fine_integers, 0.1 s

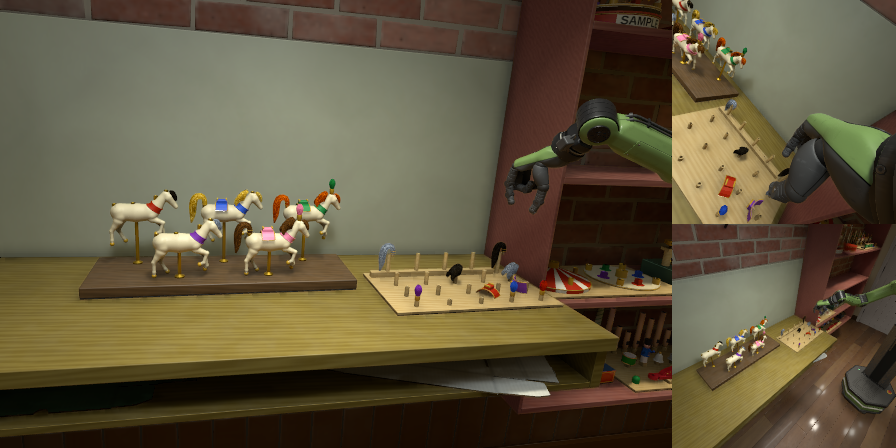R 546 -536 227, 0 -13 -99, 48 -87 12, 25, tips 15 19 124, 15 75 125, 7 43 74, -10 40 66. Base. Camera 1033 447 412, -8 -97 -25, -100 7 7
54593,-53648,22731,29181,7416,-504,2549,1521,1854,12429,1470,7498,12503,650,4307,7431,-1028,3983,6618,0,0,0

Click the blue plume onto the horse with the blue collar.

54715,-53651,22660,29189,7421,-527,2551,1542,1817,12427,1469,7489,12500,649,4365,7360,-1030,3983,6587,-1293,-1,22
